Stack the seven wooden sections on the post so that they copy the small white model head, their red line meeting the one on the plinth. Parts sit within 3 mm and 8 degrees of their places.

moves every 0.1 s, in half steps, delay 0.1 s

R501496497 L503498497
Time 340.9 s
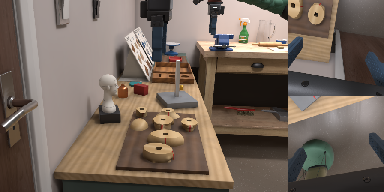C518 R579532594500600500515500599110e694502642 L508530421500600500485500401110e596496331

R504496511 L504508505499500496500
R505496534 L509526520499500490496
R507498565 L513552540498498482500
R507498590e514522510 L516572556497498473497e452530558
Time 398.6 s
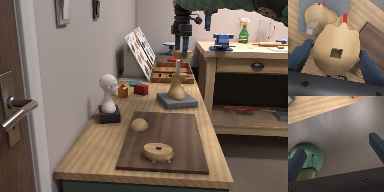C518 R583532639500600500515500599110e704513647 L539553565501600500523499403079e587494447

L496510556
L497506547e522540577
L498504532
L500502513
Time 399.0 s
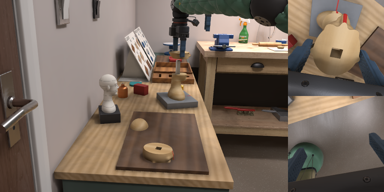C518 R583532639500600500515500599110e704513647 L538555576500600500523500403079e590498458

L503506501
L501508496
L501514497
L501526497
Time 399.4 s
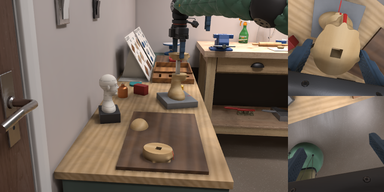C518 R583532639500600500515500599110e704513647 L538558576500600500523500403079e590500459

L504538499
L503554497e494540519
L501564497e494544519
L501556497e494544521
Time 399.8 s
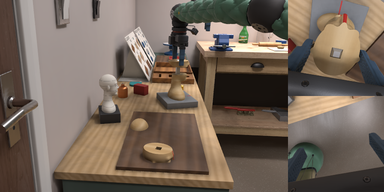C518 R583532639500600500515500599110e704513647 L538569576500600500523500403079e588504458

L501534497
L503516497
L503504497500500500515
hold
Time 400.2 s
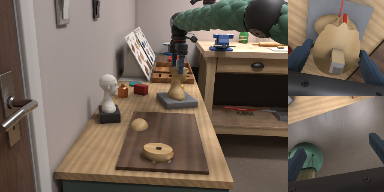C518 R583532639500600500515500599110e704513647 L538574576500600500523500403079e587506458

hold
hold
hold
hold
hold
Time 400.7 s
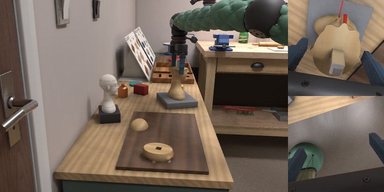C518 R583532639500600500515500599110e704513647 L538574576500600500523500403094e587507458

hold
L501494496
hold
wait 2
L503472497
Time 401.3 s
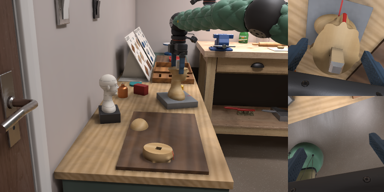C518 R583532639500600500515500599110e704513647 L538574576500600500523500403094e587506458

L503444497
L503410495e520484523
L501396485e521474518
L494416451500504500500e503474482
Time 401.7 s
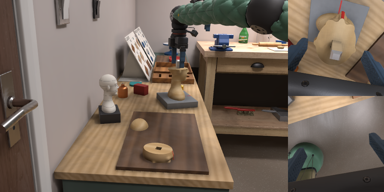C518 R583532639500600500515500599110e704513647 L538561576500600500523500403094e589499457

L487454411500510500500e479480437
L479496387500514500500e465492408
L480522382502514499500e463502403
L481534380499514498500e463514403
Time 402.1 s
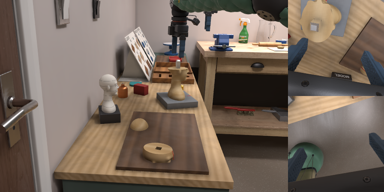C518 R583532639500600500515500599110e703513647 L534554558499600500516500401094e583493437

L483536379499514498500e467516401
L483534379500516500500e470518405
L482536377500516500500e476520403
L480536378500514500500e480524408
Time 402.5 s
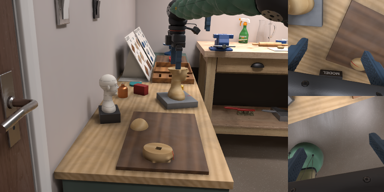C518 R583532639500600500515500599110e704513648 L530563534499600501505501400094e578494412

L482534384499514498500e484524415
L482534382497514499500e487528416
L482534382497514499500e490530415
L481536380500514500500e494530411
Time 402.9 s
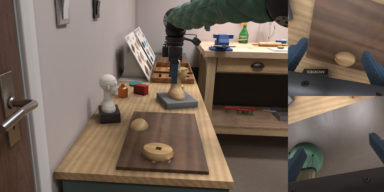C518 R583532639500600500515500599110e704513648 L526570509500600500495500400094e576497391

L481536380500514500500e498530412
L483536379500514500500e501532415
L483536379500516500500e504534417
L482534382500516500500e505534420
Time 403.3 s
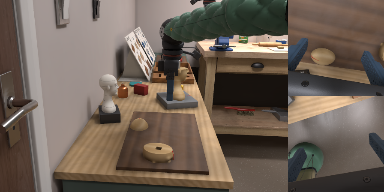C518 R583532639500600500515500599110e704513648 L521579485500600500485500401094e577501369

L479534380498514501500e508534423
L481536380497514499500e511538425
L482536382499514498500e514538428
L484540387500514500500e515538432
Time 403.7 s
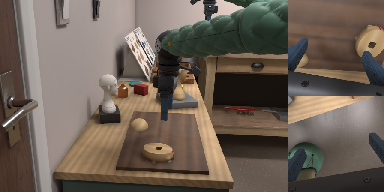C518 R583532639500600500515500599110e704513648 L516588457500600500473500404094e581507351

L486542401500512500500e513536443
L490544427500508500500e504532467
L494538462500504500500e496528489
L499524485
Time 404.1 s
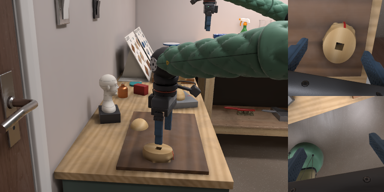C518 R583531639500600500515500599110e704514648 L513596443500600500467500406094e583512340

hold
hold
hold
L497506499
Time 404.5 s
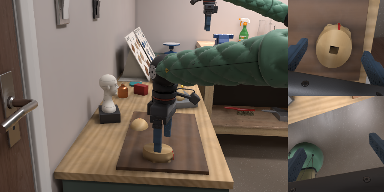C518 R583532639500600500515500599110e704514648 L513598442500600500466500406094e583513340

L492518503
L489532504
L489538504
L492536503
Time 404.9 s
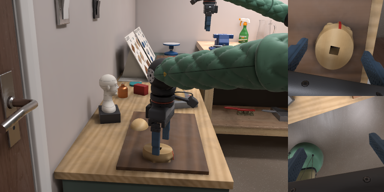C518 R583532639500600500515500599110e704513648 L511603443500600500467500406094e581517342

L496526501
Le491508516
L501502497
hold
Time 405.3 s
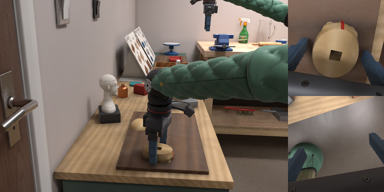C518 R583532639500600500515500599110e704514648 L510608443500600500467500406094e581518343

L501498497500498500476
hold
hold
hold
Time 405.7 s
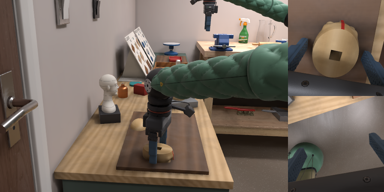C518 R583532639500600500515500599110e704514648 L510608443500600500467500405074e581518343

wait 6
L502498499
hold
hold
hold
L502480499500500500490
L503456501
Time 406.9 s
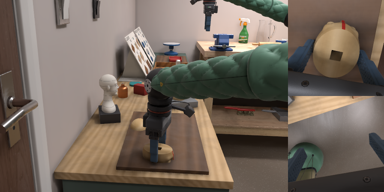C518 R583532639500600500515500599110e704514648 L510608443500600500467500405075e581518343

L503426508e501474515
L507412521501496502500e499466523
L515420552501492502500e490466546
L523436581500486500500e480470568
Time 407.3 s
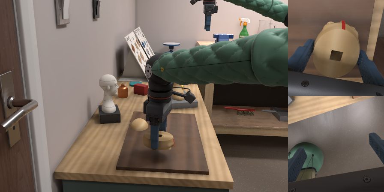C518 R583532639500600500515500599110e704514648 L511591449499600500470500405074e582510346

L526454597499484498500e473478583
L526456603500482500500e475478589
L526458603500482500500e477480590
L528456602500484500500e480482591
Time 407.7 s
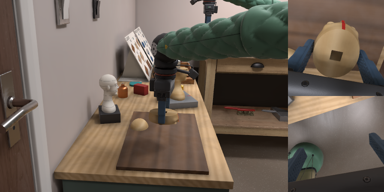C518 R582532639500600500515500599110e704514648 L516584467500600499481499402074e578504361

L528456604501484502500e481482595
L530458602501482502500e484484596
L528458602502482499500e487484599
L528458604502484499500e489486601
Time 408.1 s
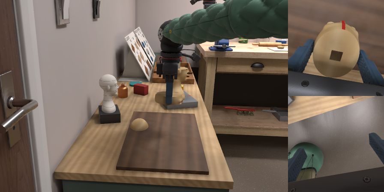C518 R583532639500600500515500599110e704513648 L522575489500600499493499400074e577498378

L527458607502484499500e493488606
L528458604501482502500e495490605
L527458601501482502500e498494606
L528456602500484500500e503494609
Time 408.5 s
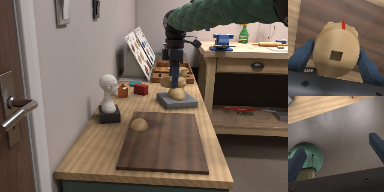C518 R583532639500600500515500599110e704513648 L528568511500600499505499400074e577493397

L528458604502484499500e506496614
L529458606503482501500e509498615
L528462602501484502500e513504614
L528464602500486500500e516508617
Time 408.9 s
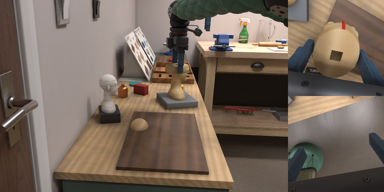C518 R583532639500600500515500599110e704513647 L533559533500600500518500402074e580490418

L527468601500490500500e518514616
L525474595e520518609
L520482573501498502500
L515488550
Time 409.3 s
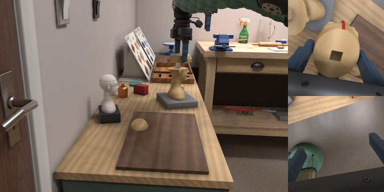C518 R583532639500600500515500599110e704513647 L539554554500600499523499403074e585490436

L508492523
L504496505
hold
hold
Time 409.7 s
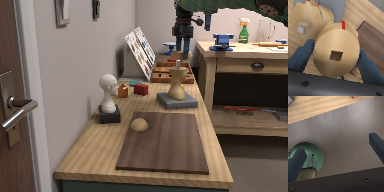C518 R583532639500600500515500599110e704513647 L540553559500600499524500403074e585491439

L501500521
L498504545502500499500
L498510564e516546592
L495510567e520548599
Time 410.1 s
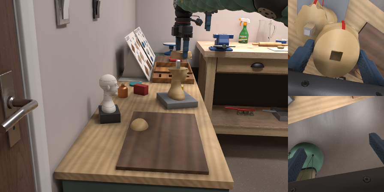C518 R583532639500600500515500599110e704513647 L539554565500600500524500403074e587495448

L496506558e522546592
L498504539
L499504517
L501504504
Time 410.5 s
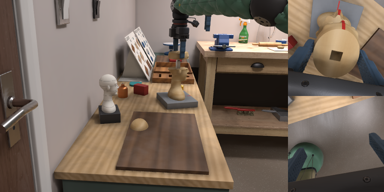C518 R583532639500600500515500599110e704513647 L538557576500600500524500403074e590499459

L501508497
L501512496
L501518497
L501524497
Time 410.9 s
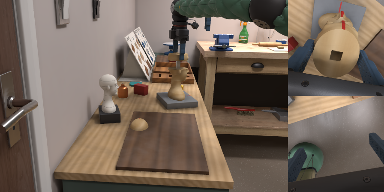C518 R583532639500600500515500599110e704513647 L538559576500600500524500403074e589501459

L504532499
L501534497
L501528497e501530521
L503520497e503522522
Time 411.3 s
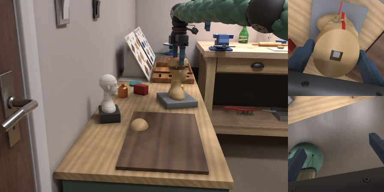C518 R583532639500600500515500599110e704513647 L538566576500600500524500403074e588504458

L504508499e503522522
L504498499500500500517
hold
L501498497
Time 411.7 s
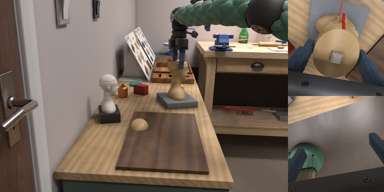C518 R583532639500600500515500599110e704513647 L539568576500600500524500403088e588504459

hold
hold
L503496497
hold
hold
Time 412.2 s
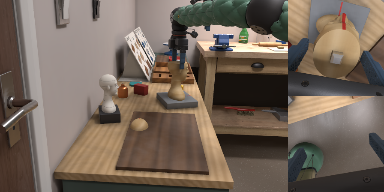C518 R583532639500600500515500599110e704513647 L538568576500600500524500403091e588504458

L500470494500498500500
L495446485500494500500
L478438454503480501500e500484487
L461454422500464500497e491484461
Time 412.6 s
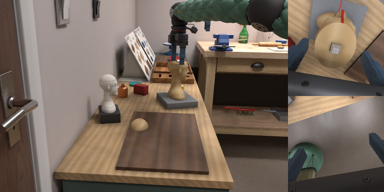C518 R583532639500600500515500599110e704513647 L537561573500600500530500404091e588500455

L444478394500452500500e479490442
L441504387500448500500e472500435
L439526386500446500497e472508434
L442534389500446500500e472514440
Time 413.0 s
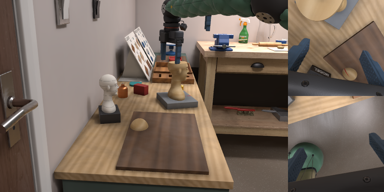C518 R583532639500600500515500599110e704513647 L522562548500600500565500424087e583495437

L443542393500448500500e475518443
L442548391500448500500e475524445
L444552394500450500500e477528451
L446560396500452500497e477532455
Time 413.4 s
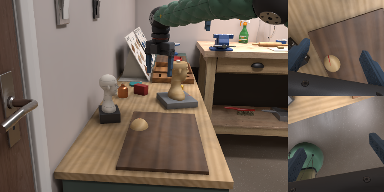C518 R583532639500600500515500599110e704513647 L511571530500600500586500449087e578496422

L447564399500454500500e477536457
L451570405500454500500e476542466
L454574412498458501500e480546471
L459574421498464501500e480548479
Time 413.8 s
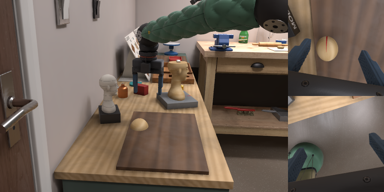C518 R583532639500600500515500599110e704513648 L500586510500600500598500480084e575500410

L473566446500474500500e483546493
L487552468500486500500
L499528490
L501506497
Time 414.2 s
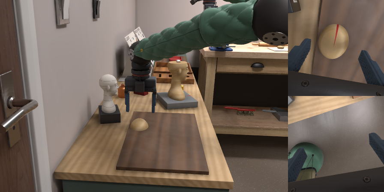C518 R583532639500600500515500599110e704513648 L496598503500600500600500492084e573505407

hold
hold
L499508492
L496520489500500500497
L497536484
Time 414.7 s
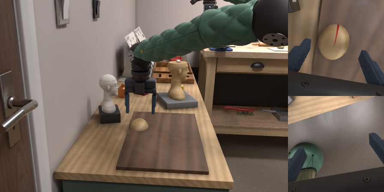C518 R583532639500600500515500599110e704513647 L496600502500600500600500492084e572507406

L499542485
L500540487503500501497e489532512
L501530491e491528516
L503514495500500500497e493526517
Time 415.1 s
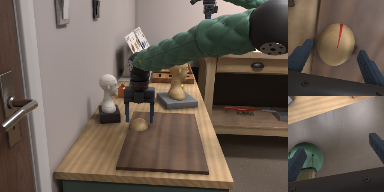C518 R583532639500600500515500599110e704513648 L495608500500600500600500492078e571510405

hold
L502496499500500500497
hold
L501496497501500502497
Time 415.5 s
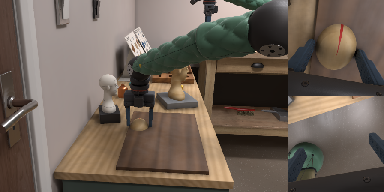C518 R583532639500600500515500599110e704513648 L495609500500600500600500492072e571511406

hold
L501496497500500500497
hold
L501498497500500500497
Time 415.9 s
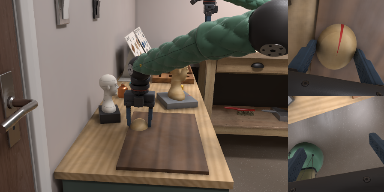C518 R583532639500600500515500599110e704513648 L495609500500600500600500492066e571511405

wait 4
L515498506500504500500
L530498515500512500500
L549498526500518500500
L561498530500524500500
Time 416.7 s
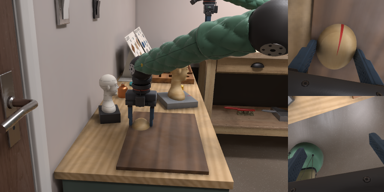C518 R583532639500600500515500599110e704513648 L500609503500600500599500485066e571510405

L566498535500526500500e501498523
L570498538500528500500e502498525
L570498540502528499500e500502525
L570498538502528499500e499506523
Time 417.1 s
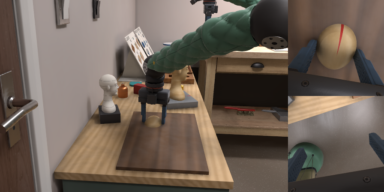C518 R583532639500600500515500599110e704513648 L513609510500600500595500468066e572506407

L567498537500528500500e501504527
L570498538500528500500e499506530
L570498538500526500500e499508530
L570498538500526500500e499510530
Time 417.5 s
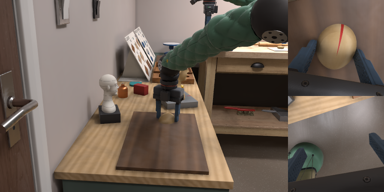C518 R583532639500600500515500599110e704513648 L527609518500600500586500450066e573503410

L568498539502528499500e500508532
L567498537501528497500
L569498536499526498500
L562498534500524500500
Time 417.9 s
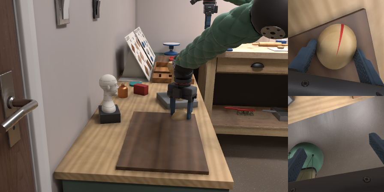C518 R583532639500600500515500599110e704513647 L542609526500600500573500432066e574502414

L551498527500520500500
L538498519500516500500
L522498509
hold
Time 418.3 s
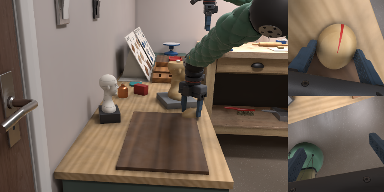C518 R583532639500600500515500599110e704513647 L550609531500600500565500424066e575502417

hold
hold
L501498497500500500510
hold
hold
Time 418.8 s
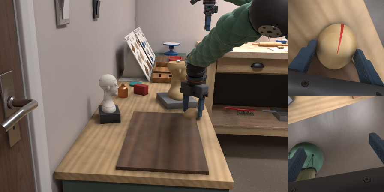C518 R583532639500600500515500599110e704513647 L550609531500600500565500424075e575502417

hold
L501498497
L501502497
L501504497502500499489e497514516
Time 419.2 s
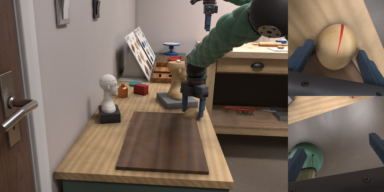C518 R583532639500600500515500599110e704513647 L551610531500600500565500424076e575502417

L502502499e497514516
L502498499500500500500
hold
hold
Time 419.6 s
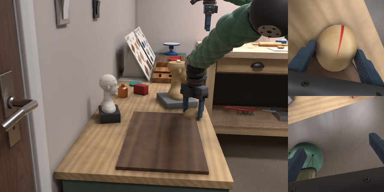C518 R583532639500600500515500599110e704513647 L551610531500600500565500424068e575502418

hold
L501476497500500500493
L501454497
L500422500500502500493
L499406504500508500500e512474504
